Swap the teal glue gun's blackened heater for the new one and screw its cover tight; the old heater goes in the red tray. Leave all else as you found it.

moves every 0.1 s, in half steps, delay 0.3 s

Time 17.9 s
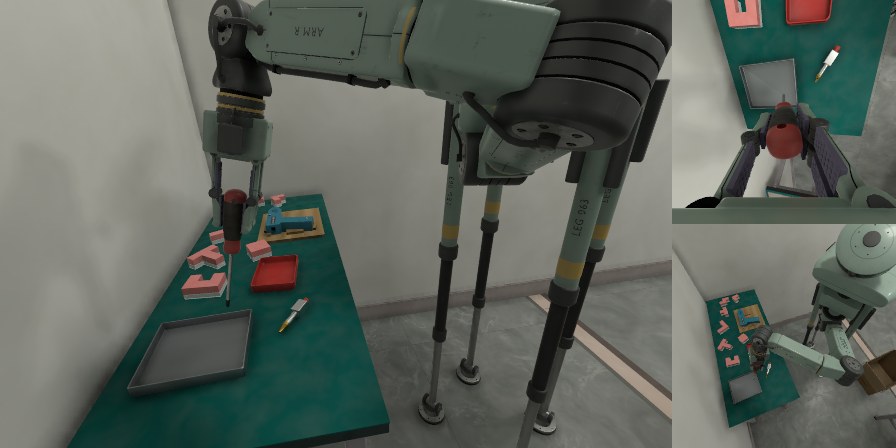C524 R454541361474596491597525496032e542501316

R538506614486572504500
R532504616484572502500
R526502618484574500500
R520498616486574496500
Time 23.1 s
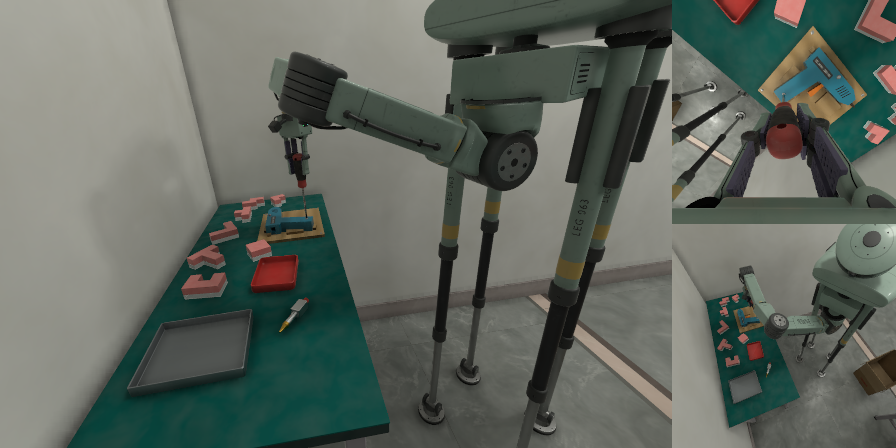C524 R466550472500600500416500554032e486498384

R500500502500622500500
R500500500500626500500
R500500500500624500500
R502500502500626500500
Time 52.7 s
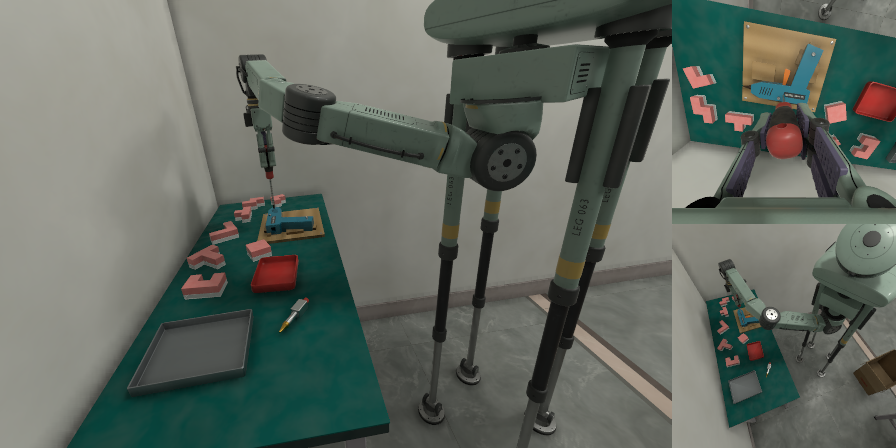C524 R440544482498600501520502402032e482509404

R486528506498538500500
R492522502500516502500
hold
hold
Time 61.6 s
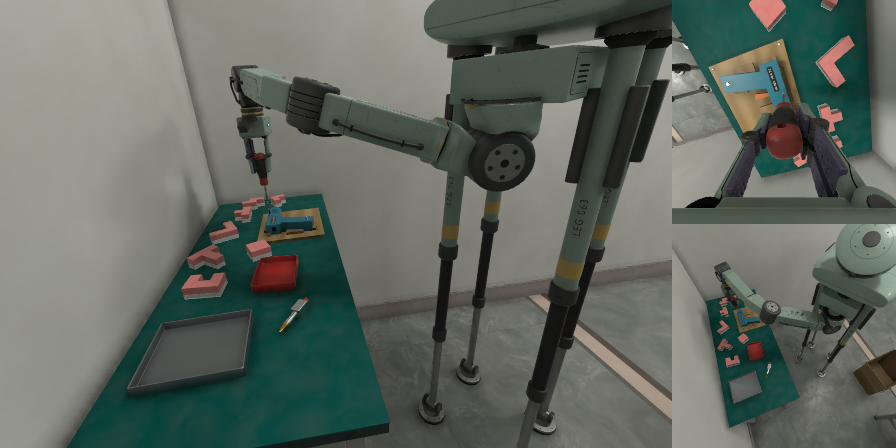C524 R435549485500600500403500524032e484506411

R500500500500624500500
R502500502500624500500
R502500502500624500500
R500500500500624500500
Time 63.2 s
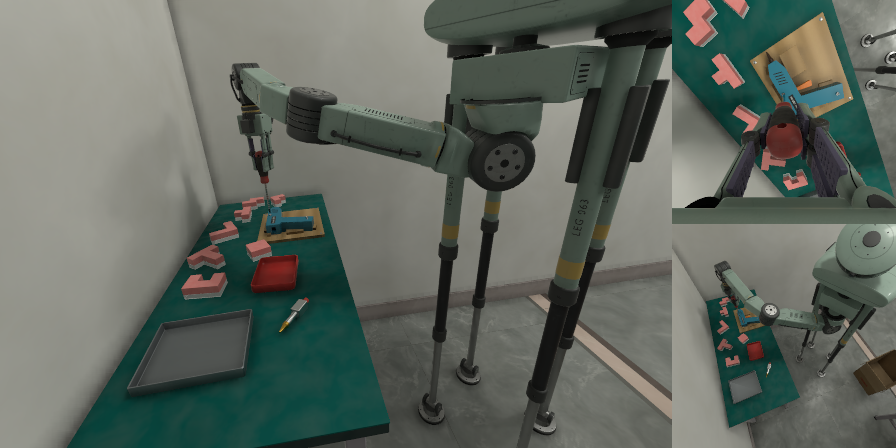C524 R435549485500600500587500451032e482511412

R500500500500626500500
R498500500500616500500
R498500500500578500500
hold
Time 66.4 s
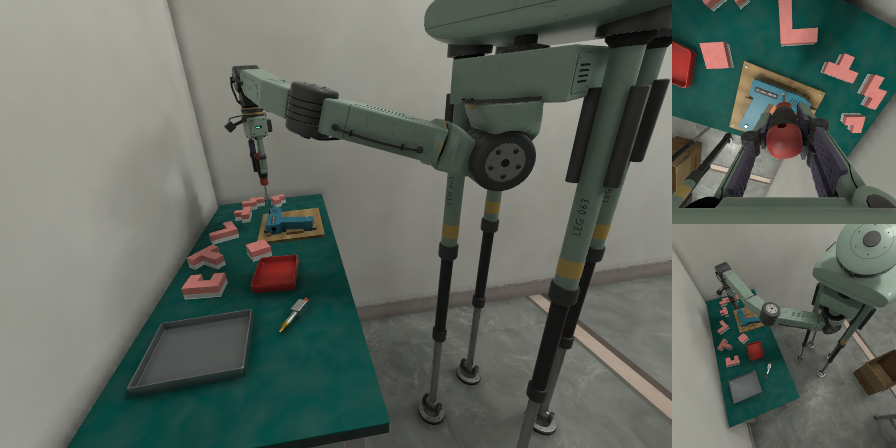C524 R435550485500600501435500576032e483507411

R500490500500480498500
R500488500500544500500
R500492502500596500500
R500498502500620500500
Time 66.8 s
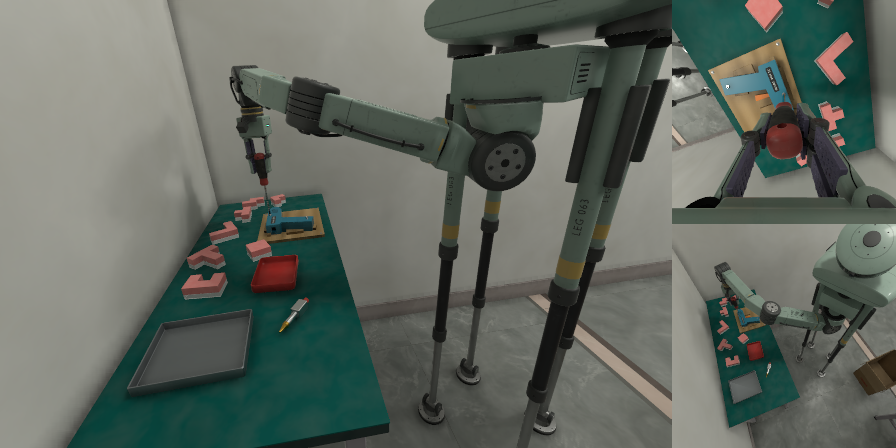C524 R435550485500600500402500521032e484506411

R500500502500626500500
R500500500500624502500
R502500502500624502500
R502500502500626500500
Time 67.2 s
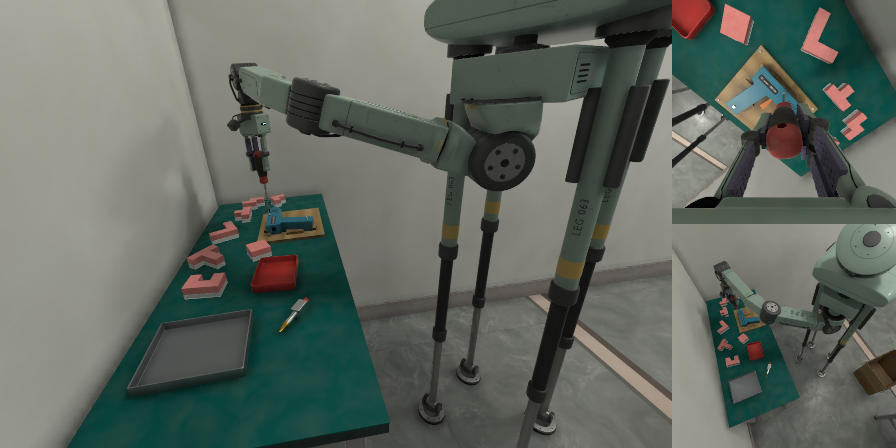C524 R435549485500600500427500568032e484507411

R500498500498626500500
R500498500500624500500
R502500500500624500500
R502502500500624500500
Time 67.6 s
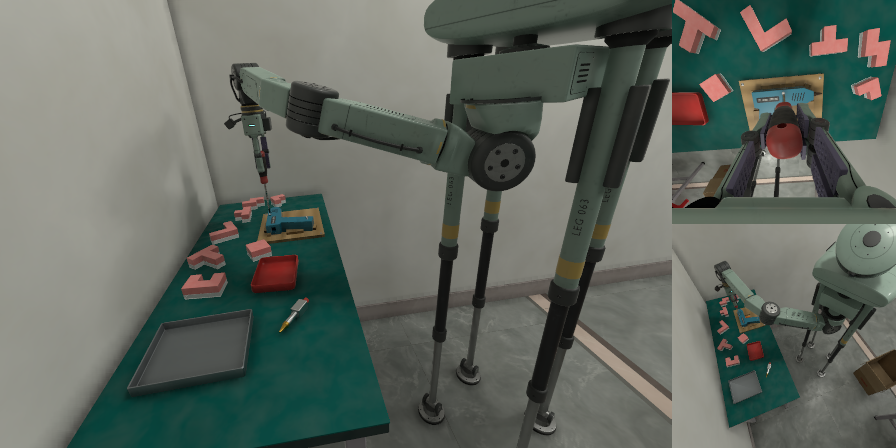C524 R435549485500600500508500600032e483508411

R502500500500626500500
R502498500500624500500
R500498500500626500500
R500500498500626500500
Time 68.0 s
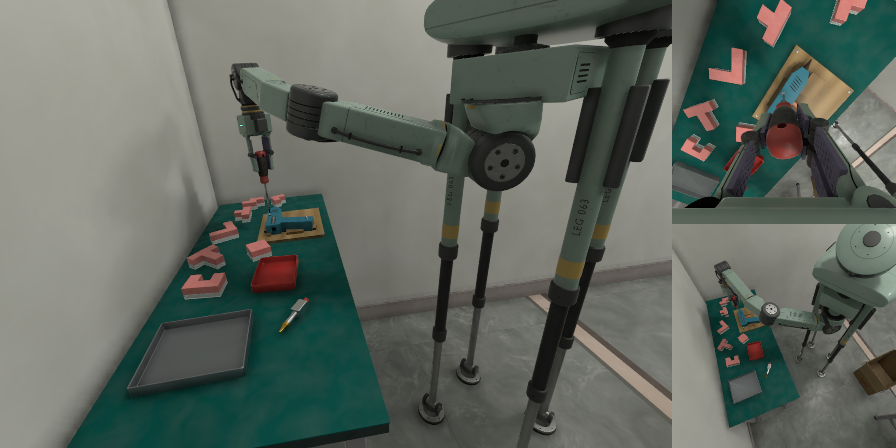C524 R435549485500600500588500547032e483510411

R500500498500624500500
R500500498500626500500
R500500498500624500500
R500500500500624500500
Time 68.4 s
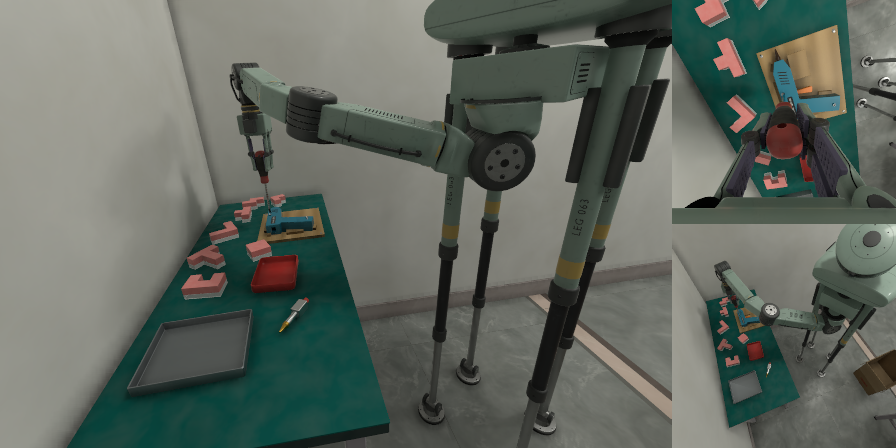C524 R435548485500600500596500472032e482510411

R500500498500626500500
R500500500498626500500
R498500500500618500500
R500498500500574500500
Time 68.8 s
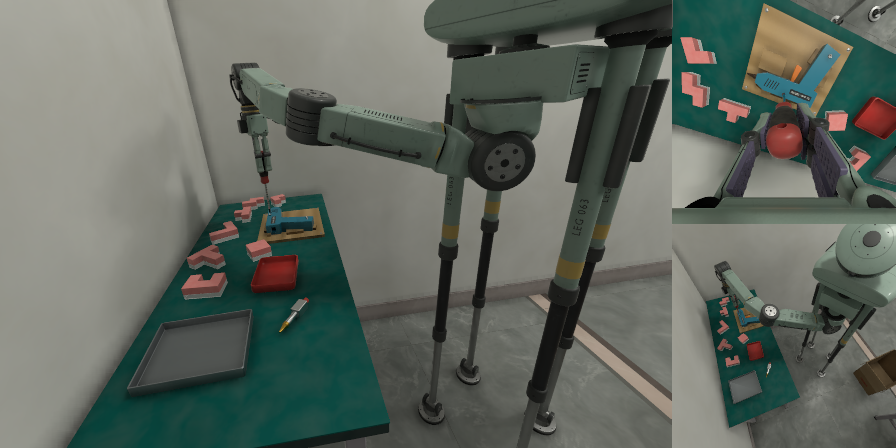C524 R435549485500600500537500407032e482511411

R500498498500530500500
hold
hold
R498500502500500500500
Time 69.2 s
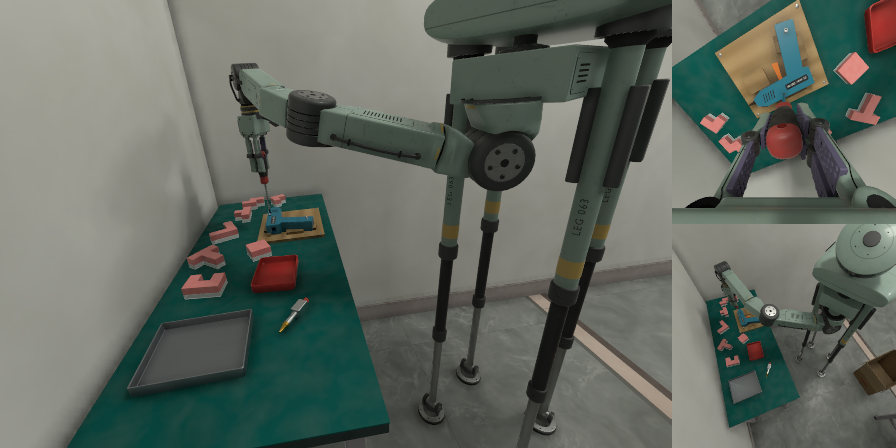C524 R435549485500600500463500407032e482512411

hold
R498506502
R500512500500492502500
R500510500500452500500e498512496
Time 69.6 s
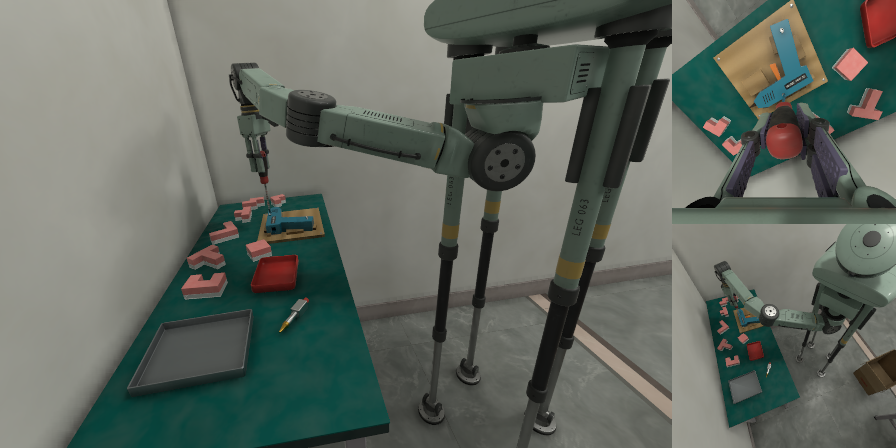C524 R435549485500600500460500408032e482512412

R502504500500406500500
R500502502500380500500
R500502502500374500500
R500502502500372500500
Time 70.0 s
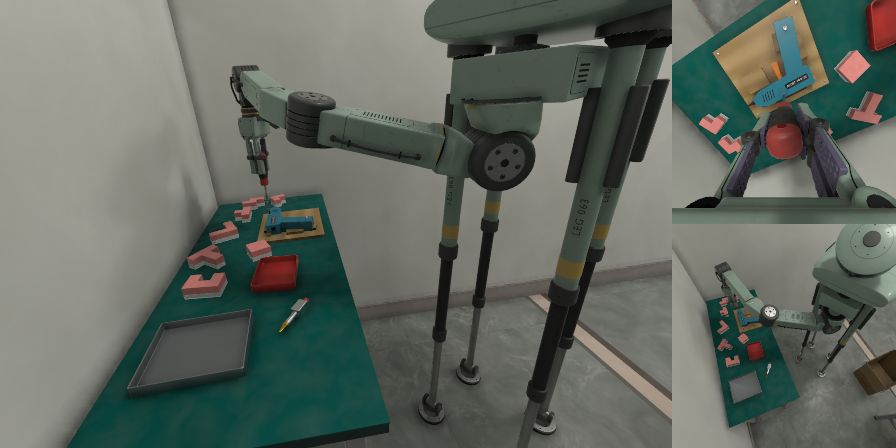C524 R435550485500600500472500404032e482513411

R500502502500374500500
R500502502502374500500
R500502500502374500500
R500502502502372500500
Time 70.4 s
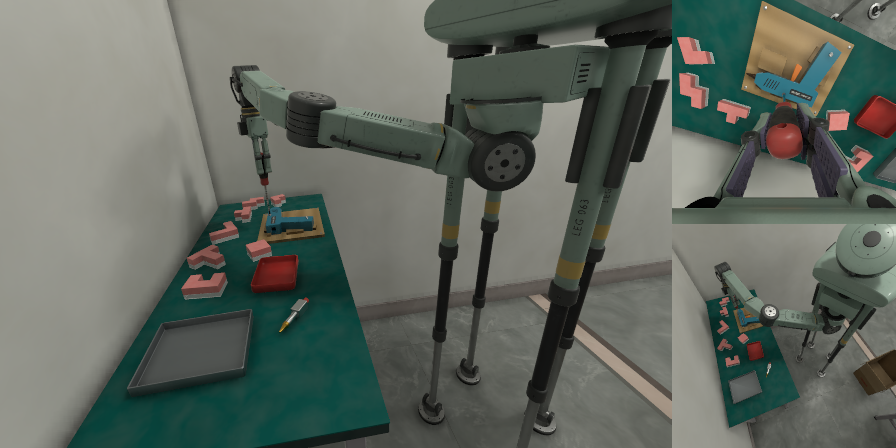C524 R435550485500600500556500417032e482512412

R498502502500374500500
R498502502500374500500
R498502500502374500500
R500502500502372500500
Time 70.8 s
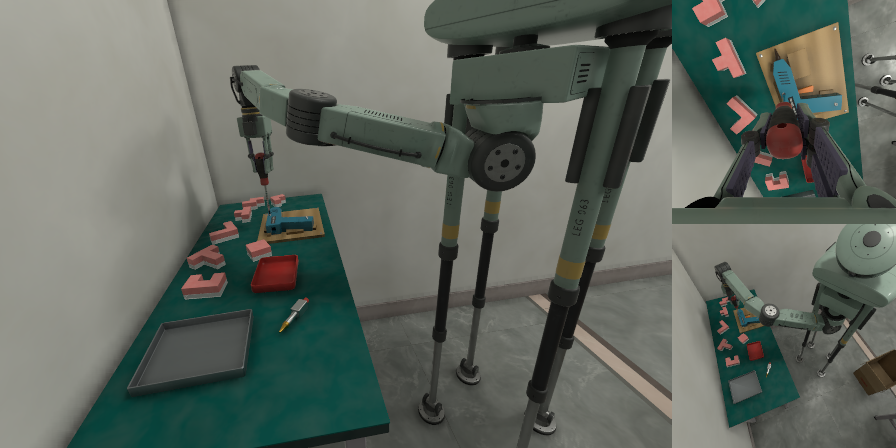C524 R435550485500600500600500492032e482511411

R498502500500372500500
R500502502500374500500e500502500
R500504500500376500500
R500504500502376500500
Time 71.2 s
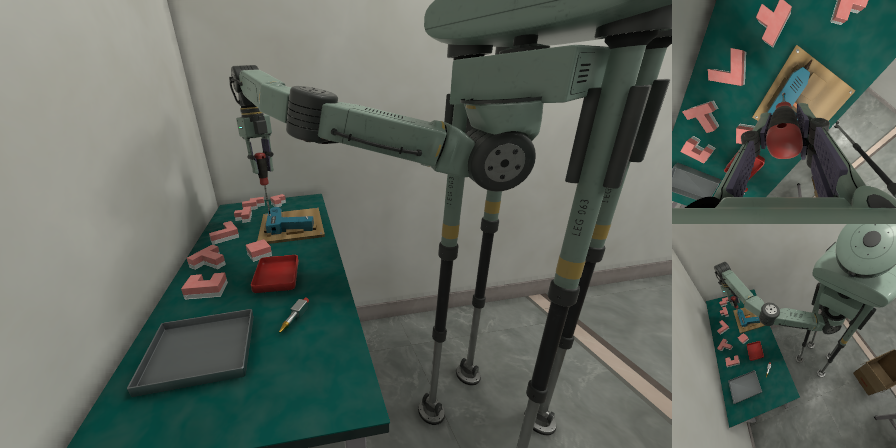C524 R435550485500600500568500573032e483510412

R498504498502374500500
R498504500500376500500
R500504500500374500500
R500504500500376500500
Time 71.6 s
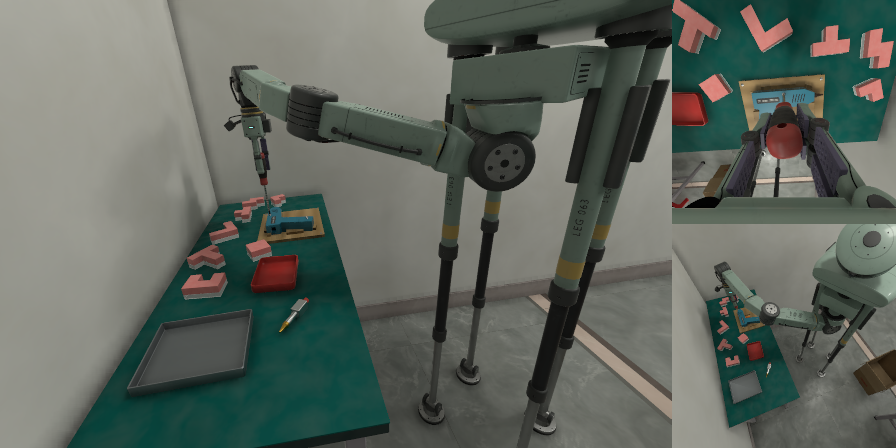C524 R434550485500600500474500597032e483509412

R500502498502382500500
R500496500500424500500
R500490500500478500500
R500488500500546500500
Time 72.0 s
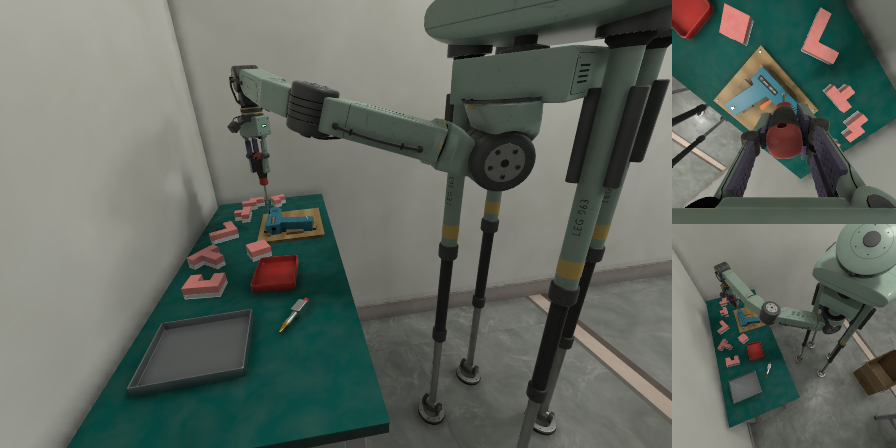C524 R434550485500600500409500541032e483507411

R500492500500596500500
R500498502500618500500
R500500502500626500500
R500500502500626500500
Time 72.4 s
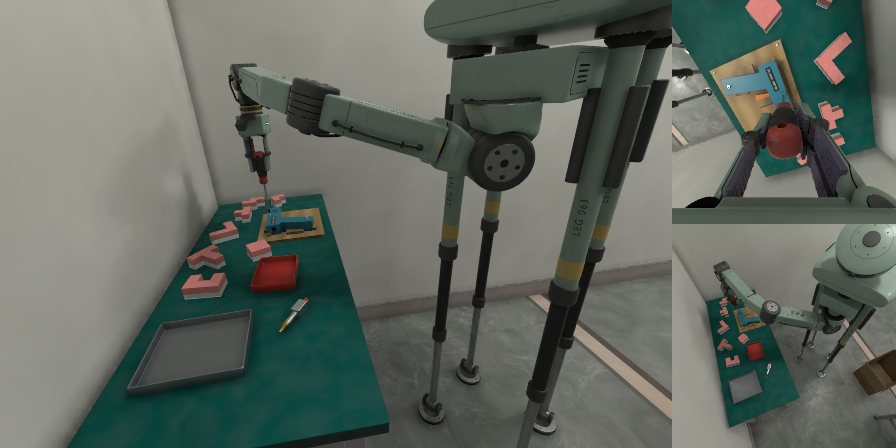C524 R434548485500600500405500532032e484506412

R500500502500626502500
R500500500500626500500
R502500500500626500500
R502500500500624500500
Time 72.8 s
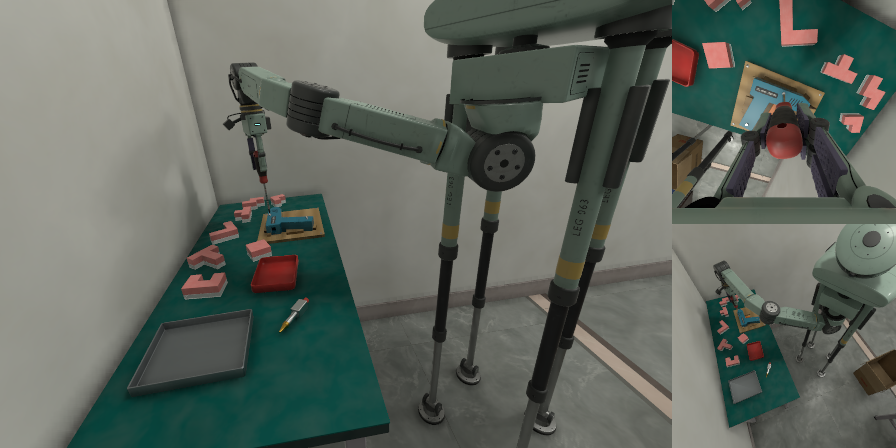C524 R434548485500600500463500593032e483508412

R500500500500624500500
R500500500500624500500
R502500502500624500500
R502498500500626500500
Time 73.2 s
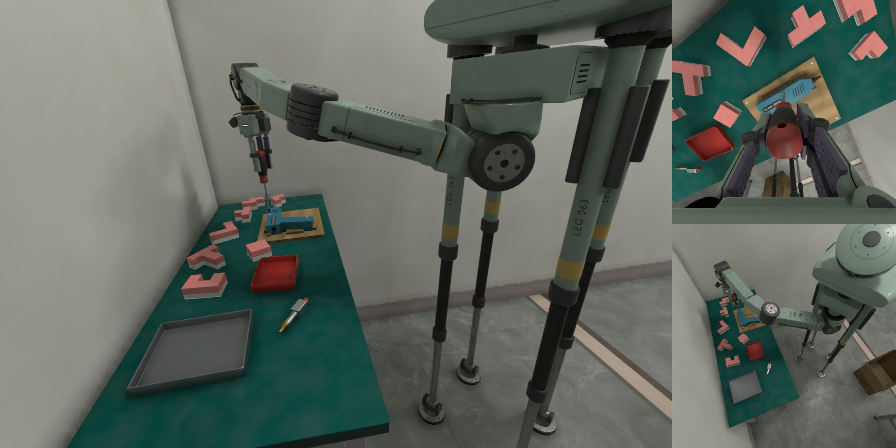C524 R435548485500600500550500587032e483509412

R502498498500626500500
R500500498500624500500
R500500498500626500500
R500500500500626500500
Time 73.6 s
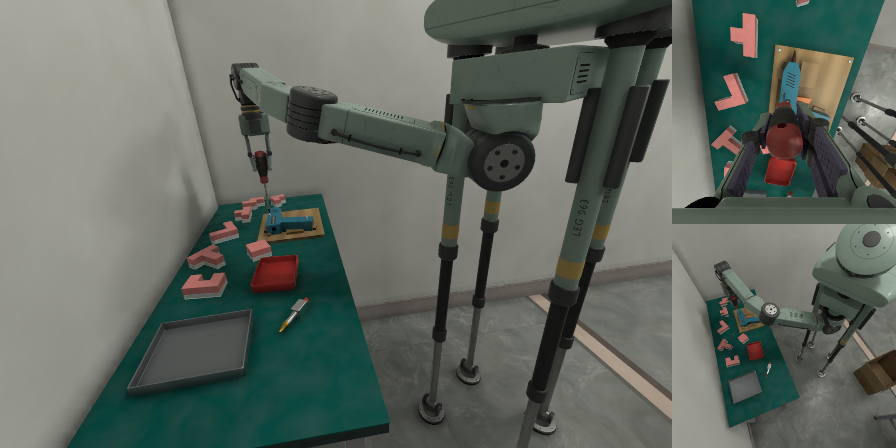C524 R435548485500600500599500515032e483510412

R502500500500626500500
R500500498498626500500
R500500498498624500500
R498500500500626500500
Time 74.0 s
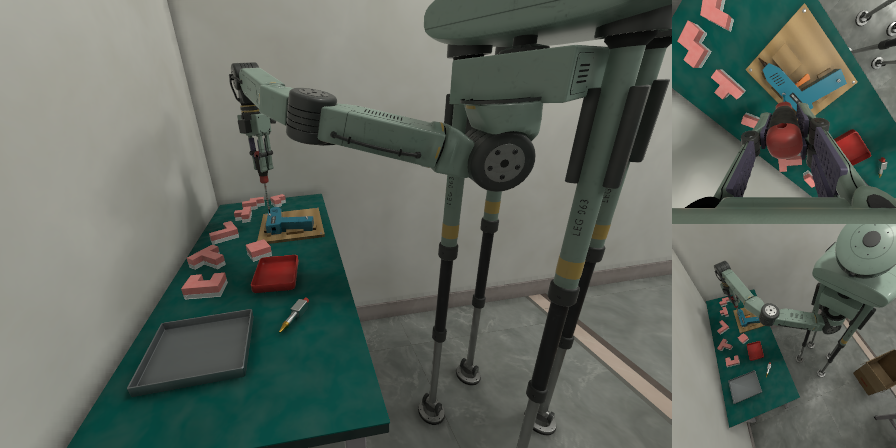C524 R435548485500600500574500433032e482511412

R498500500500620500500
R500498500500578500500
hold
R500498500500504500500
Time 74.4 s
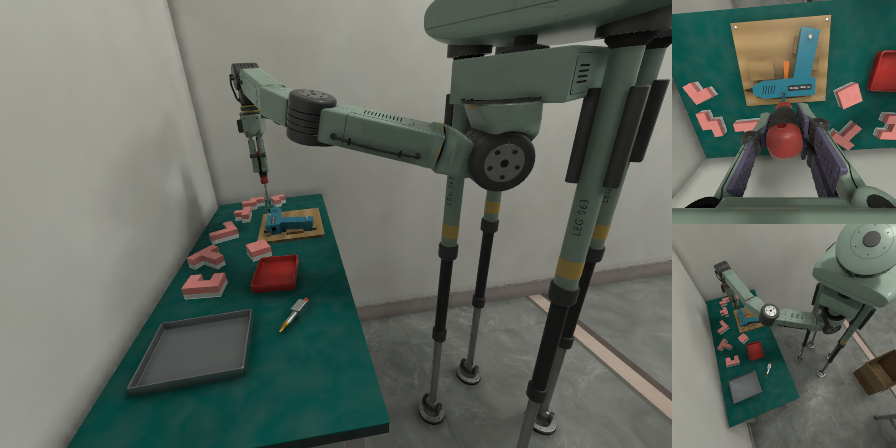C524 R435549485500600500494500400032e482512412

hold
R500500500
hold
R500506500
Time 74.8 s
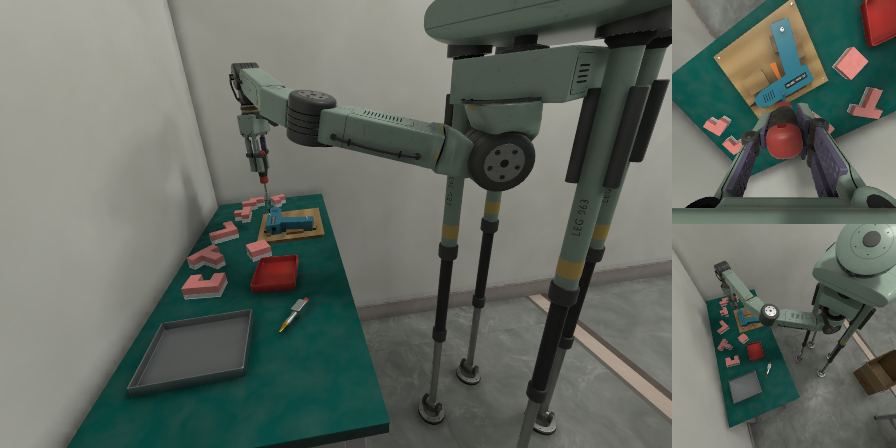C524 R435548485500600500460500408032e482512412

R500512498500492500500
R502512498500452500500
R502504500500406500500e498506498
R500502500500378500500
